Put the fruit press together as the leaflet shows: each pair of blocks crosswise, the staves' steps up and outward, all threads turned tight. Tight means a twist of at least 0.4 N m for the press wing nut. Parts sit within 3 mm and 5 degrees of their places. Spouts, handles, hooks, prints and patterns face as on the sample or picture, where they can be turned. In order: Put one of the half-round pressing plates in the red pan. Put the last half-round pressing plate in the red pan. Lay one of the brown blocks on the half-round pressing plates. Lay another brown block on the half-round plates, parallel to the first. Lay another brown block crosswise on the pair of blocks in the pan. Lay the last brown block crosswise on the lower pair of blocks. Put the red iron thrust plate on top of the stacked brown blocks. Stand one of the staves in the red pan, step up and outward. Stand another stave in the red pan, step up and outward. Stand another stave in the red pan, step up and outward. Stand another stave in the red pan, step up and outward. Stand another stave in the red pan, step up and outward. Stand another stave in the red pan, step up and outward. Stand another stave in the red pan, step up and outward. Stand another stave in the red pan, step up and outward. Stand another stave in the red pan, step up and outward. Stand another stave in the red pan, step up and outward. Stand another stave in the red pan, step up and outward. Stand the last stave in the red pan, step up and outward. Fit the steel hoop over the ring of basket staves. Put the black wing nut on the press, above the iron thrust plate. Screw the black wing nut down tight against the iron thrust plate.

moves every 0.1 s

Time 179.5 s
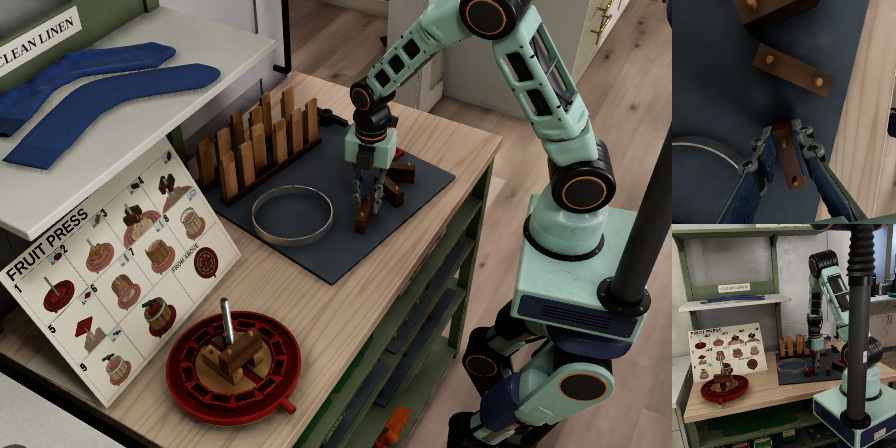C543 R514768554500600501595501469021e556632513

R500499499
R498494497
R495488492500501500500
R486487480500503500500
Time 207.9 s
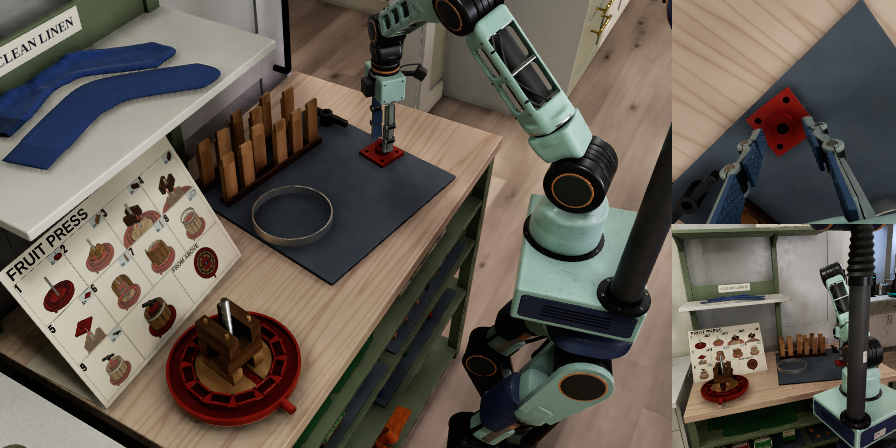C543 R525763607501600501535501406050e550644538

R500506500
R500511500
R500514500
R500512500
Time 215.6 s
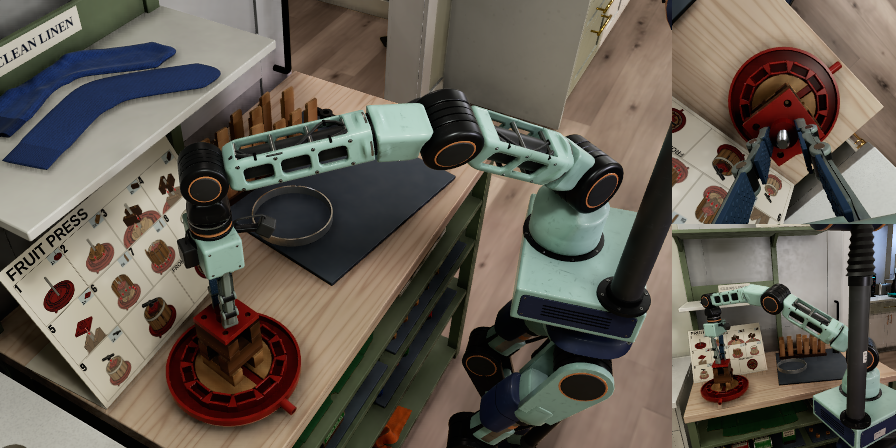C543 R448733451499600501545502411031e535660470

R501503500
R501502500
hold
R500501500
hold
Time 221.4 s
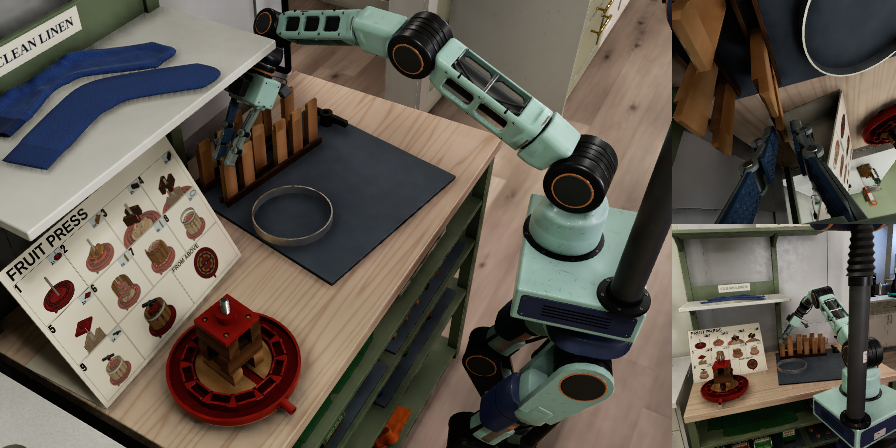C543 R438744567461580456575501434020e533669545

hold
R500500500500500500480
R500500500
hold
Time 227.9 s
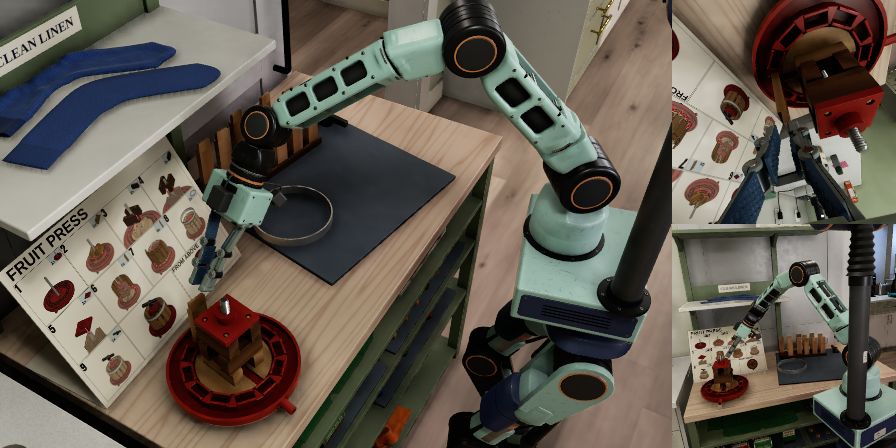C543 R439735472458580458572501431014e546639499

R513494545500512498500
R513495551500513498500e516488507
R512498552501514497500
R511500551501514497500
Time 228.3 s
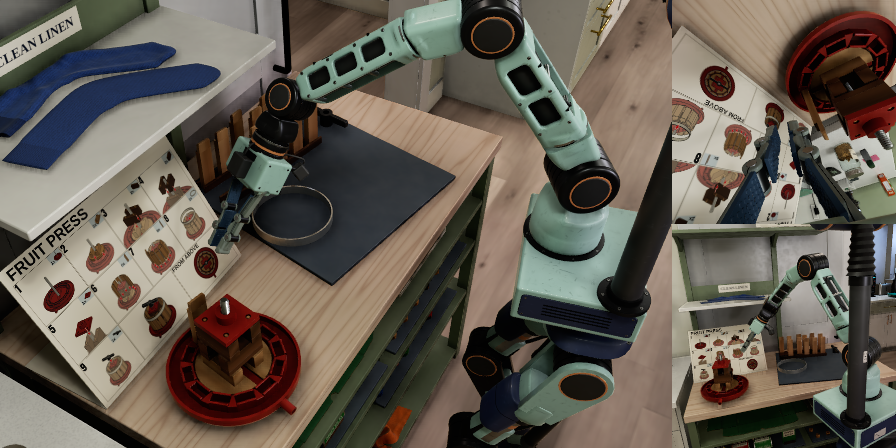C543 R445733493453582466557499418014e553633502

R510500551500514498500
R509500552500515498500
R509501552500515498500
R508502552500515498500
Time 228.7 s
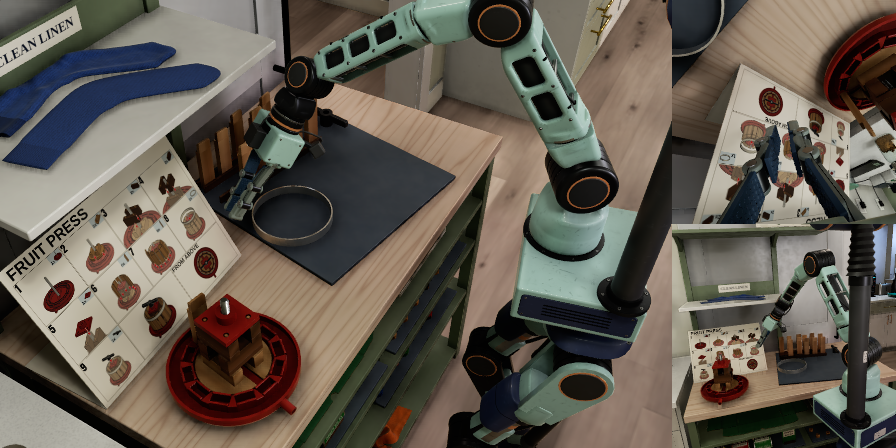C543 R450733516449583477537497407014e557631507

R508502553500515498528
R507502553500515499500
R506502552500515499500e497502505
R505502552500516498500
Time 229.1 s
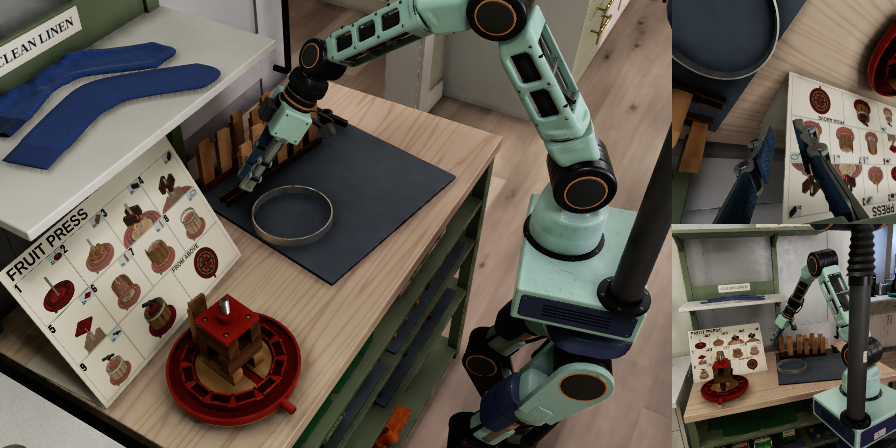C543 R454734540446584489515496401034e557631510

R503502552500516498500
R501502554500517499500
R499501554500517499500
R495501553501517498500
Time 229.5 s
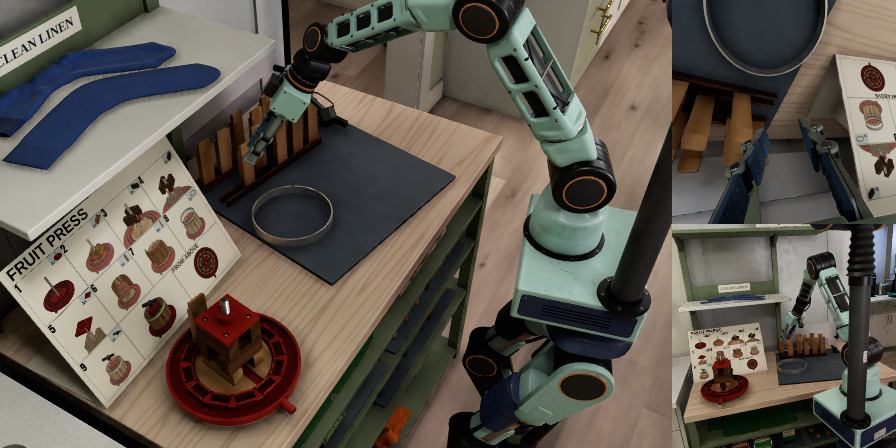C543 R455734563447585501490495401042e553634514

R492501553501517498500
R488501551501518498500e473522503
R485501551502518497500
R481503548502517497500
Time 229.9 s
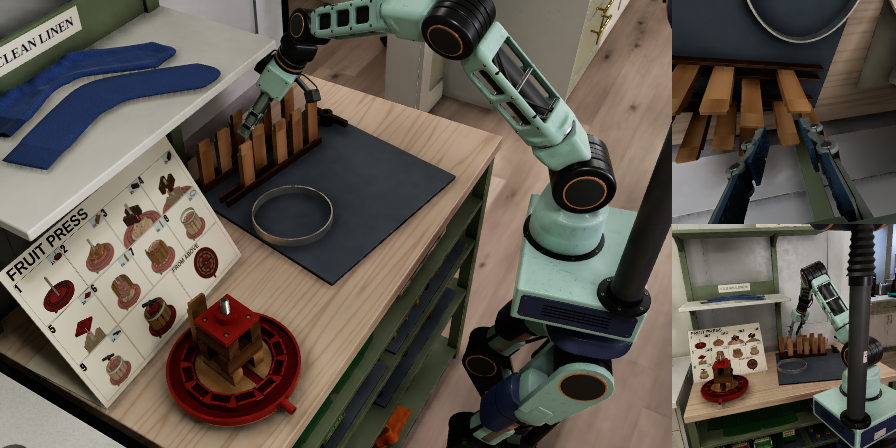C543 R451734586453587516464497407042e542644516

R479505548502518498500
R481506541502515498500
R485505530502511499500
R492503517502507500500
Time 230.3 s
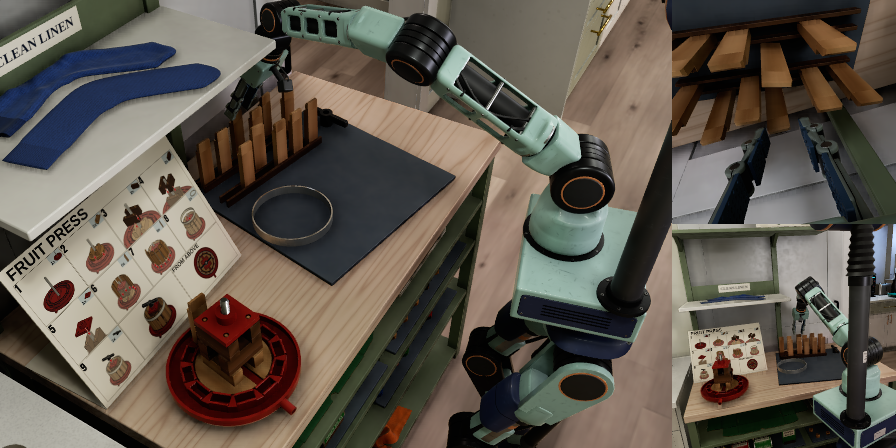C543 R443736604461588527444501417042e530659522

hold
hold
R499499499
hold
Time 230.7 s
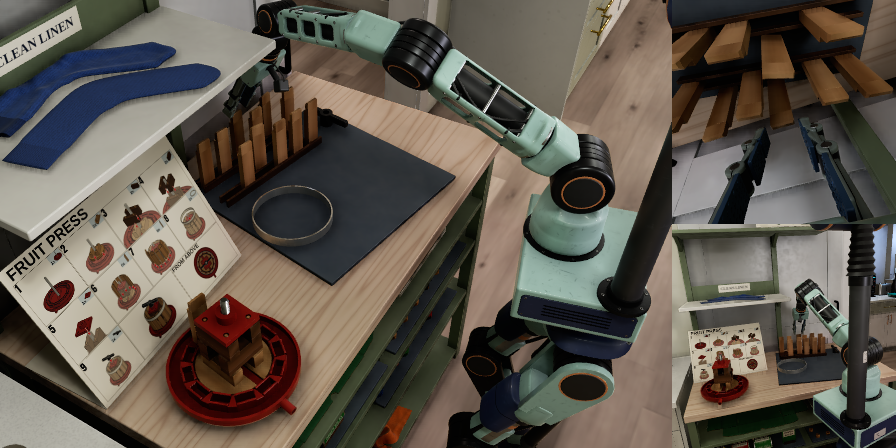C543 R442736605461588529442501418042e529660522

R499502500
R497508503
R494514506500501500500
R492518506
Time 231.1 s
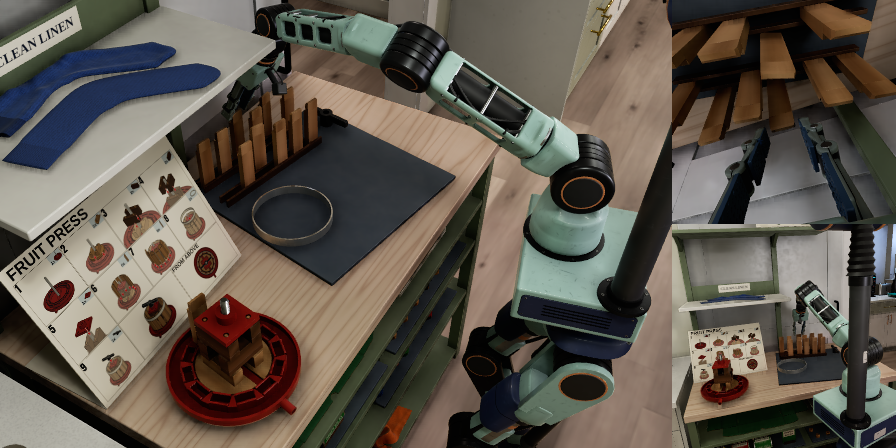C543 R441739606461588529442502418042e528663524

R492517505
R495509504
R499503501
hold
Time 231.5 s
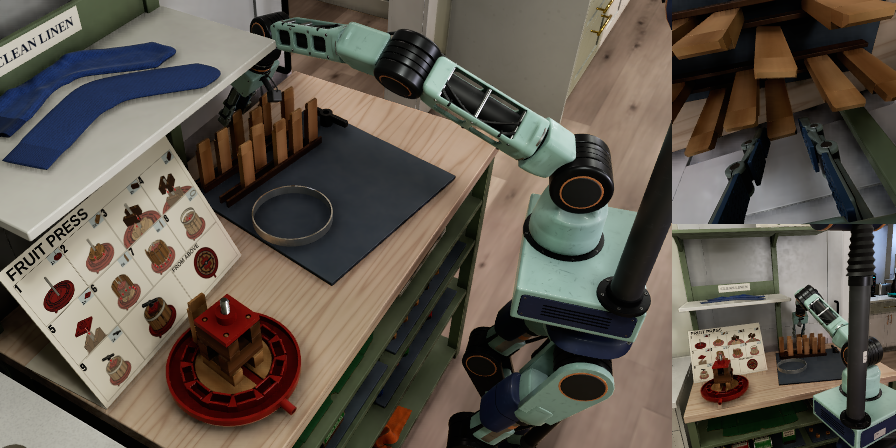C543 R439744608462588529441502419042e526667526

R500500499500500500460
R500500500500500500460
R500500500500500500460
hold
hold
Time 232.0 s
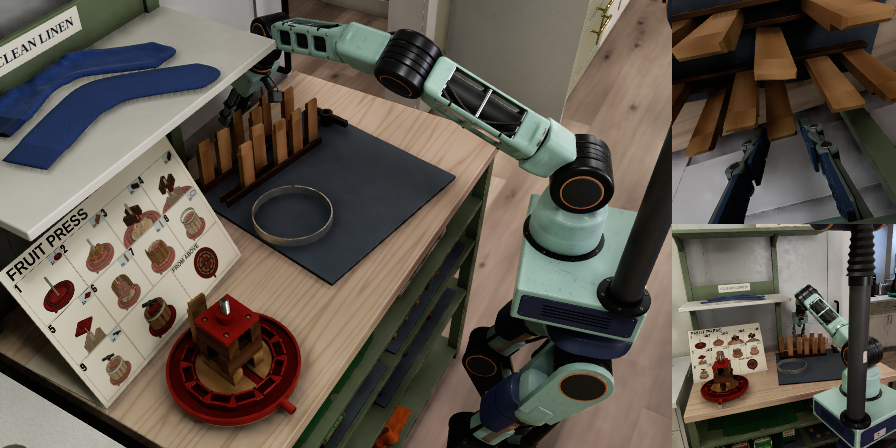C543 R439744608462588529441502419040e526667526

R500500500500500500460
hold
hold
R500498500
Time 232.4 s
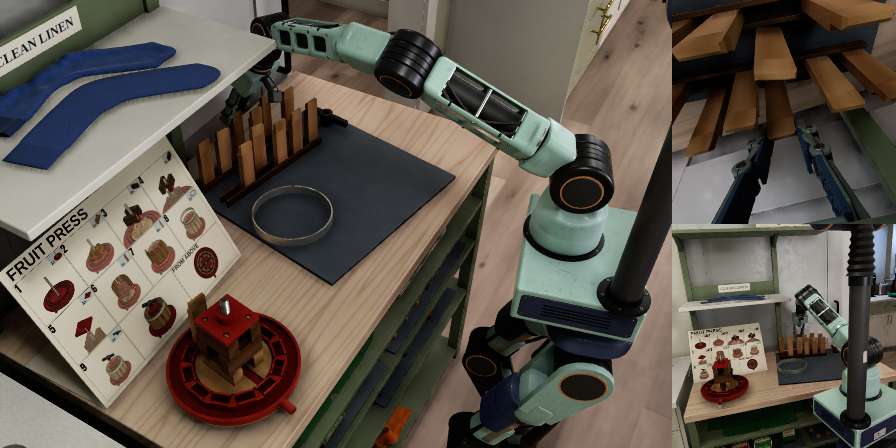C543 R439744608462588529441502419031e526667526

R500490500
R501480499
R504471495499498501500
R508465490499497503500e513476490
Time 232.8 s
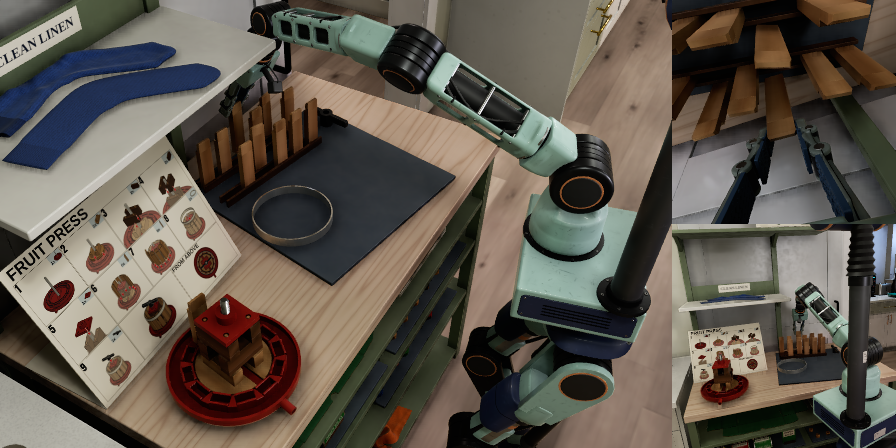C543 R439737607461587528442501418031e528663525

R513460486499496504500
R516457482499496504500
R519457480498495504500
R521458479498494505500
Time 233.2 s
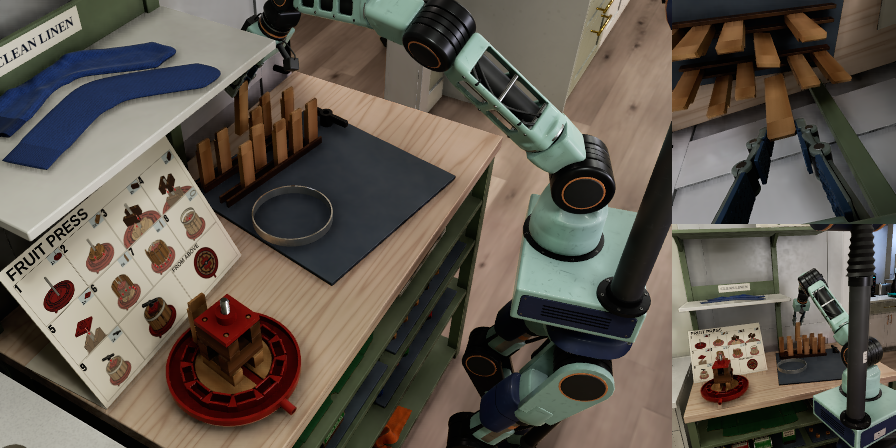C543 R446718599453585525448496415031e539647519

R522463479498495505500
R523467478499495504500
R527469475499493504500
R531470471498492504500
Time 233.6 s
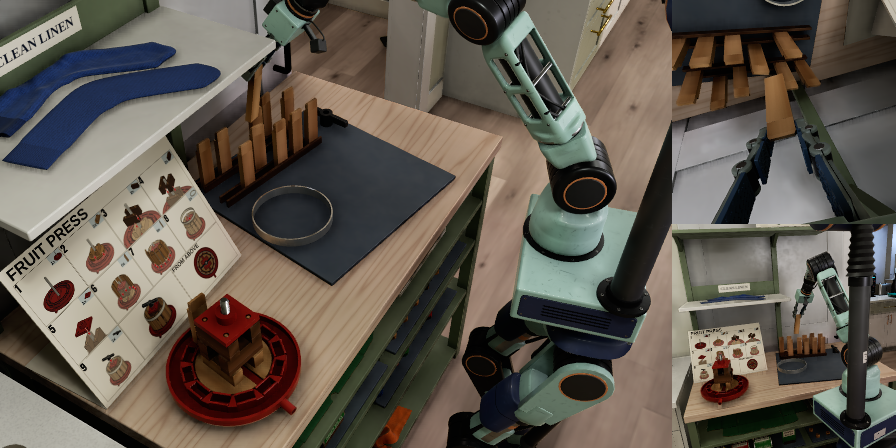C543 R455705590445581520455491411031e556633513

R532473466498492504500e547474487
R531478461498492504500
R526486458498491503500
R521491457497491502500
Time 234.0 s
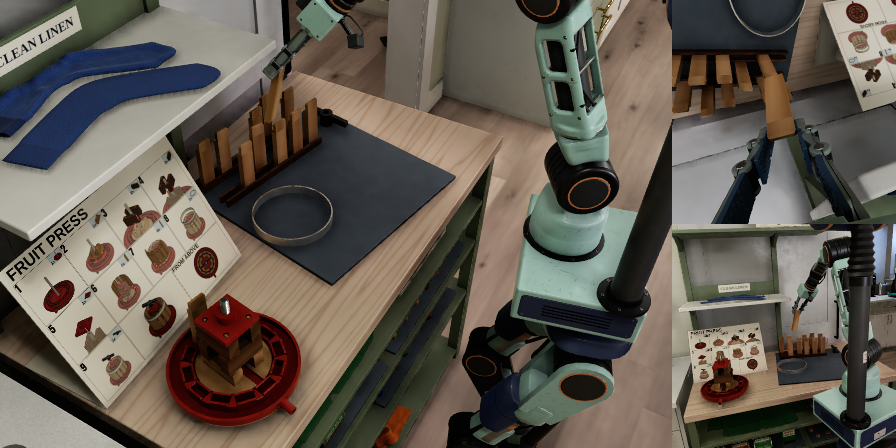C543 R470694572437577510468486406031e578622508

R513496452497491502500
R506499447498491501500
R498501446498491500500
R492501447498492500500
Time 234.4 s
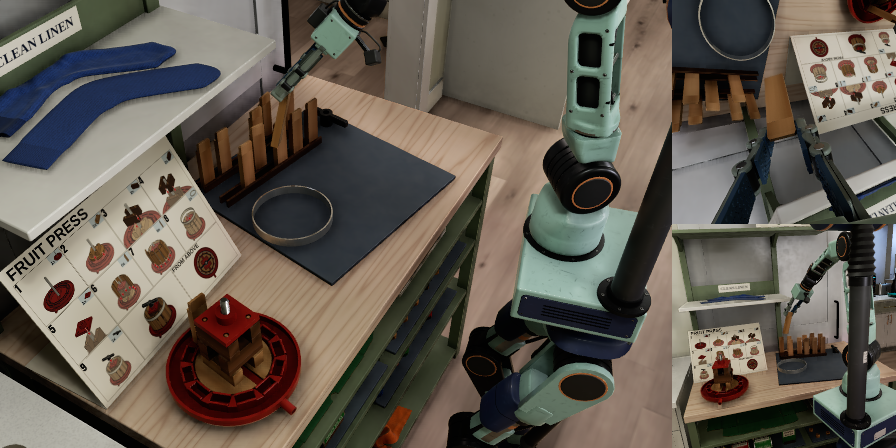C543 R472693550435576498482482403031e591620507

R487501448498493500500
R483499448498493500500
R480498450499494499500
R479498451499494499500
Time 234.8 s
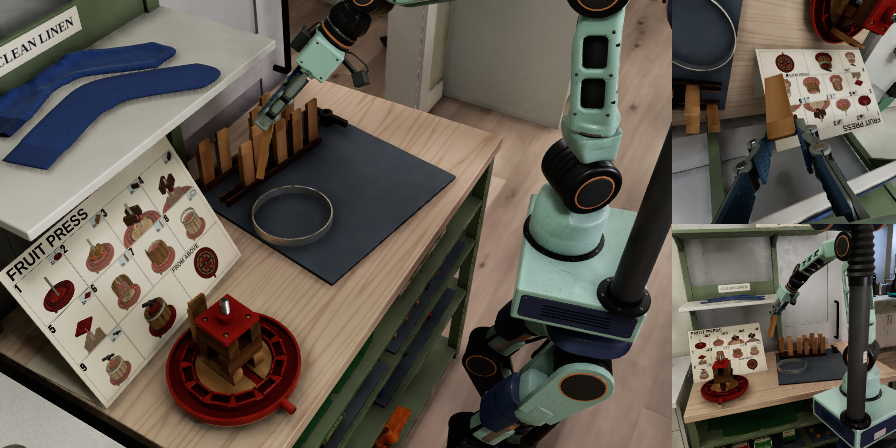C543 R465693527436576490491480402031e590620505

R478499451499494500500
R477499451499494500500
R477500452500494499500
R476502452500494499500
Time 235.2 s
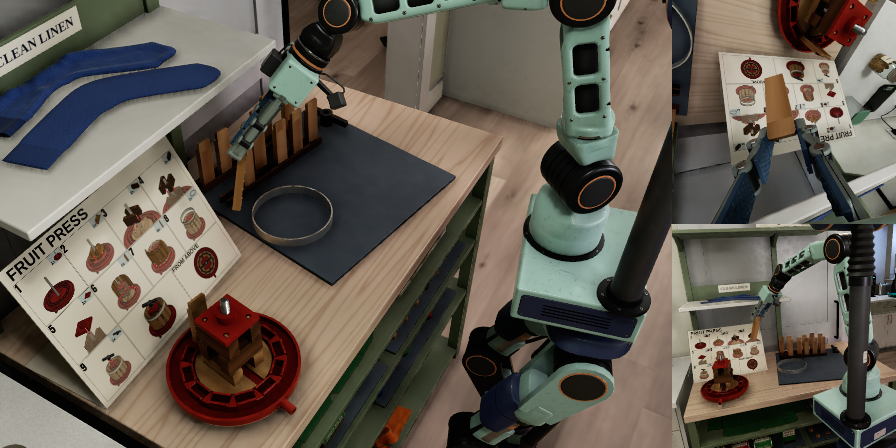C543 R454692506438577484500480402031e582621501

R477504452501494500500e477507483
R477506453501495500500
R477508452501494500500
R477511453502494499500
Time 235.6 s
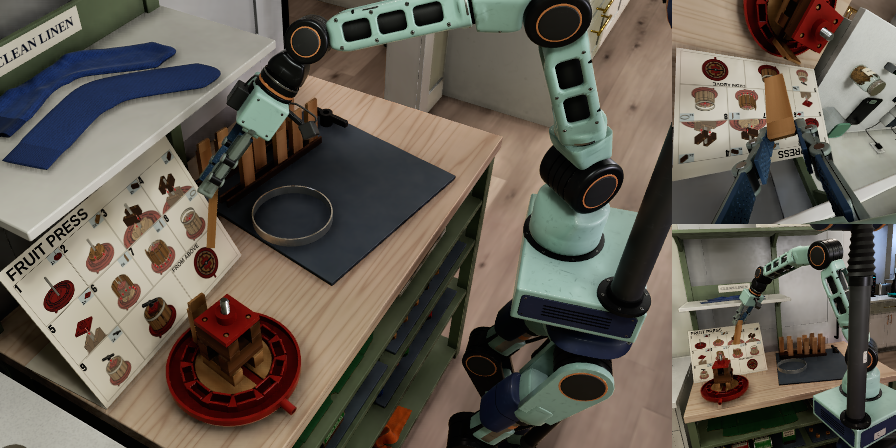C543 R443695485441578480508482402031e571625493

R479515454503494499500
R480520454503494499500
R482524457504494499500
R484529460504493499500
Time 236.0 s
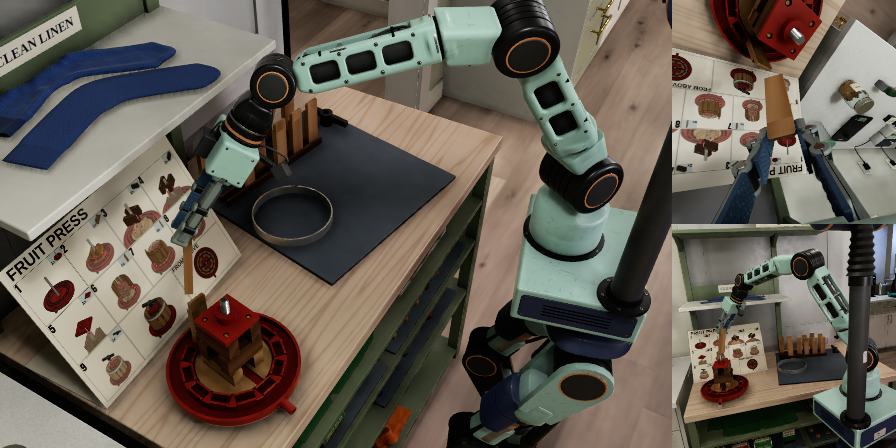C543 R435702467445581479516486402031e559633484

R487535463505493498500
R490540467506493498500e478524476
R493543472507494498500
R497546476507494497500
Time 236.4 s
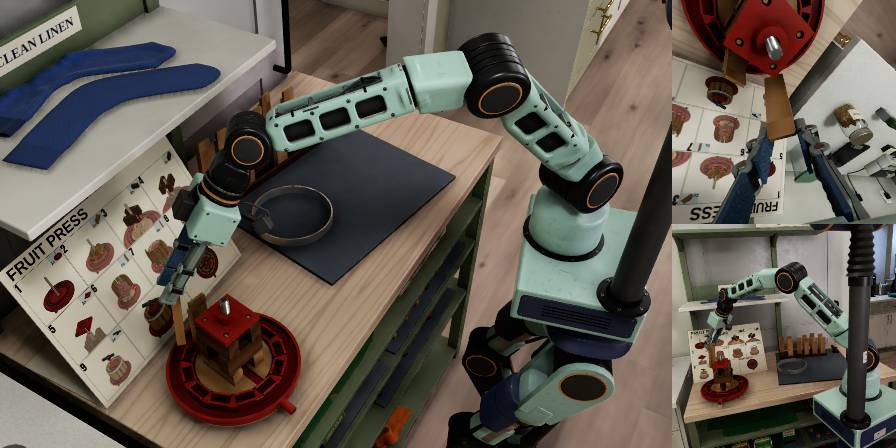C543 R429721450450585482527495404031e548643474

R499541484506495498500
R501533490505496498500
R502518495
hold
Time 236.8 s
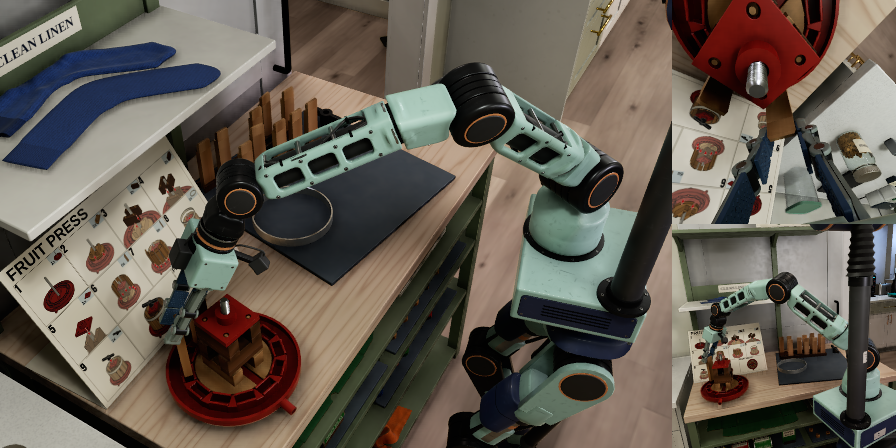C543 R428735445454588486532501405031e544650470

hold
hold
R500501500
R500502500
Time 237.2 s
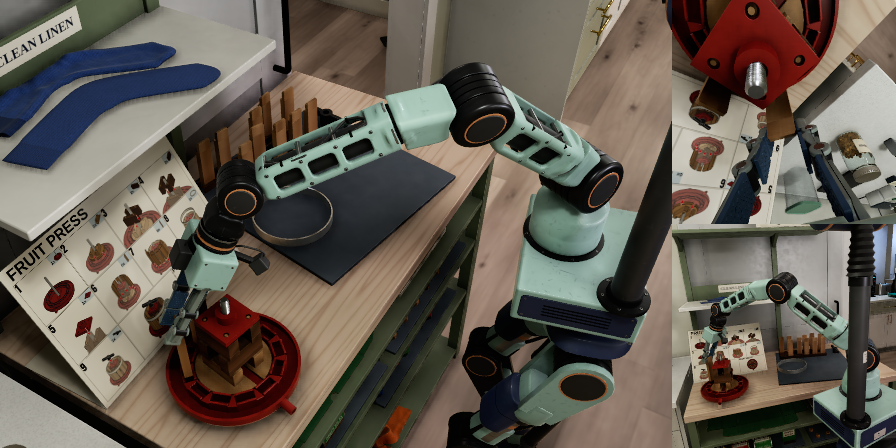C543 R428735444454588486532501405031e544650470

R501504500
R501505500
R500505500
R500505500
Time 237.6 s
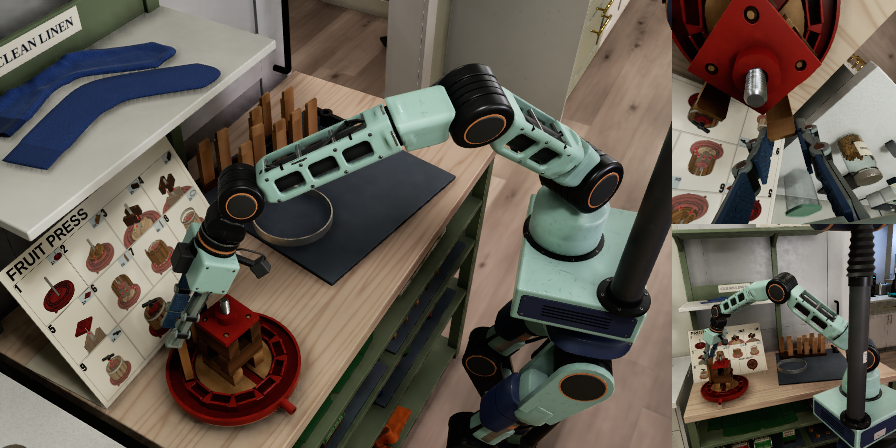C543 R429737444454588486532501405031e543650469

R500505500
R500505500
R500504500
R500505500
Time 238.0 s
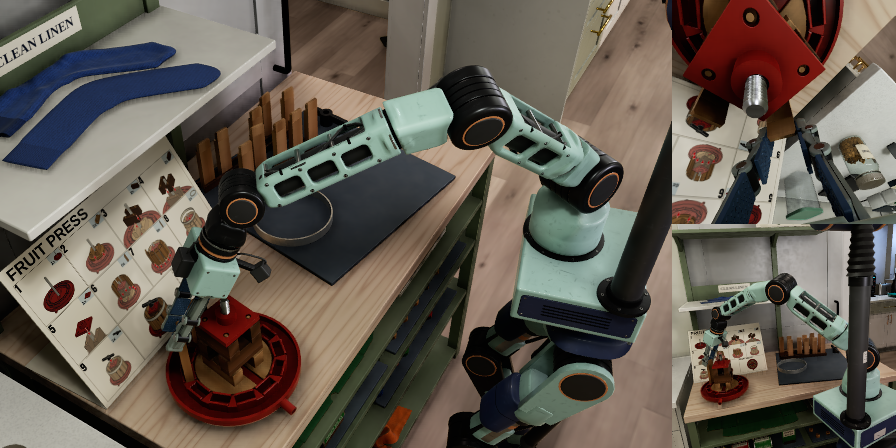C543 R429739444454588486532501405031e543651469

R500504500
R500505500
R500505500
R500505500
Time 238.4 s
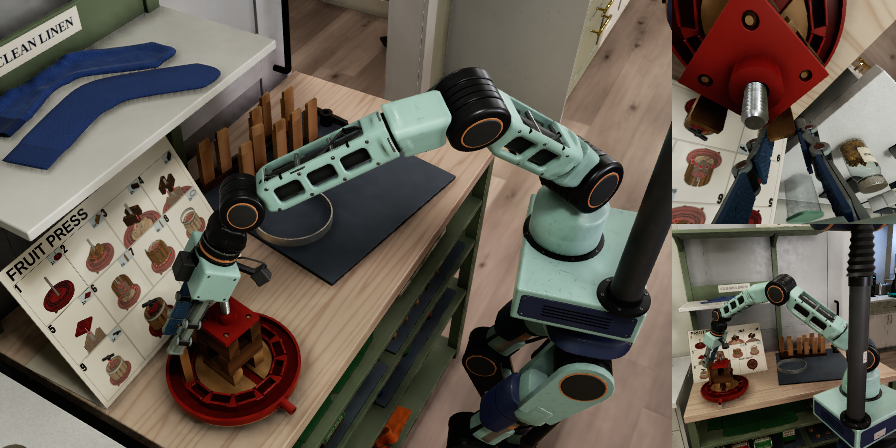C543 R429741444454588486532501405031e542652469

R500504500
R500503500
hold
hold
R500501500500500500510
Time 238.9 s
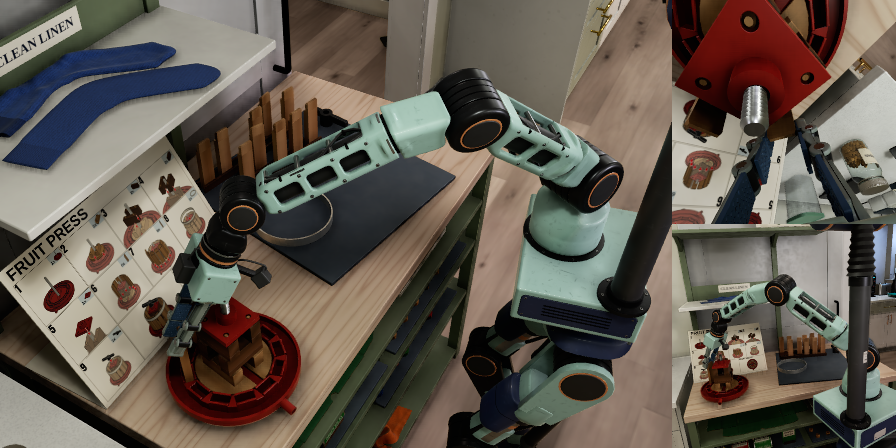C543 R429742444454588486532501405031e542652469

R500501500500500500508
hold
hold
R503494501
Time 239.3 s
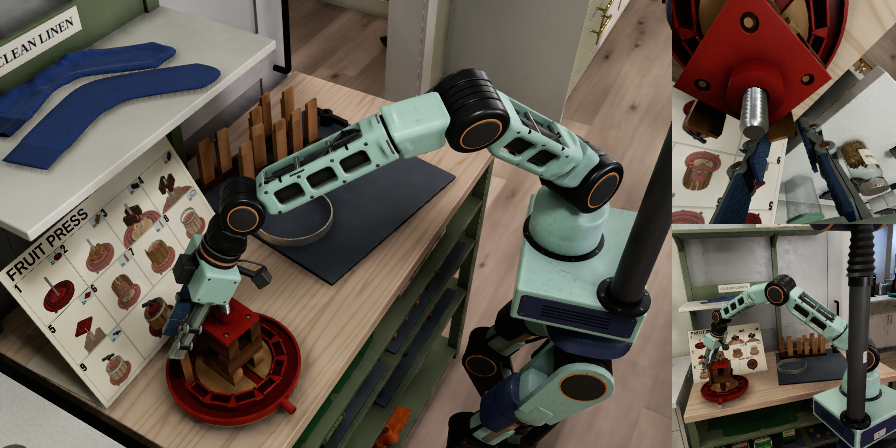C543 R429742444454588486532501405039e542652469

R508485503
R510479507
R510479513501499499500
R510481524502498498500
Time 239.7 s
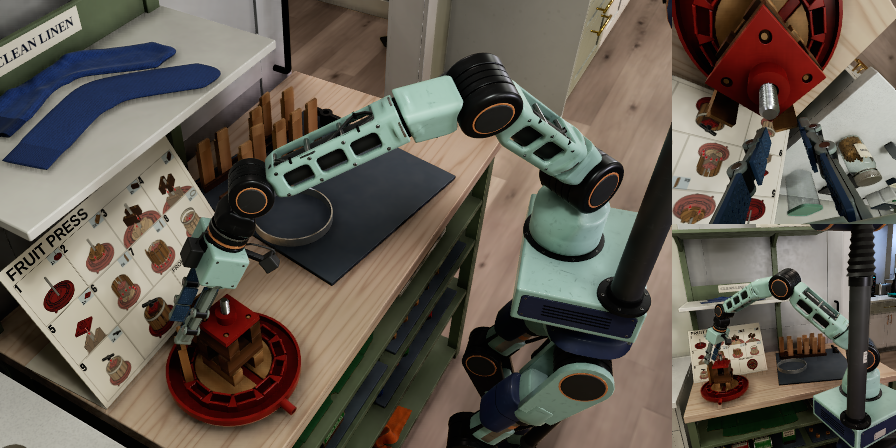C543 R433735448454588486533502405039e547646471

R511481539503498498500
R514482548504498498500
R517485551504497497500e513483519
R519490551505497496500
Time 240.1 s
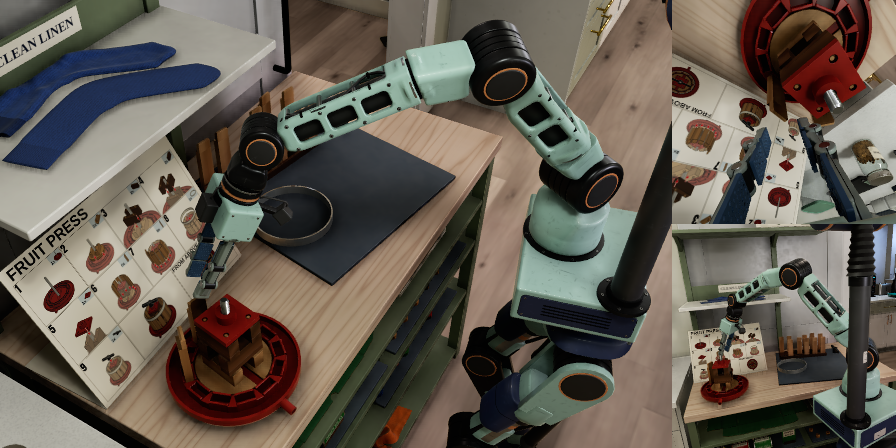C543 R439727467458590489536505407039e552638480

R519493550505497496500
R520496551505497496500
R521497552506496496500
R522499551506496496500
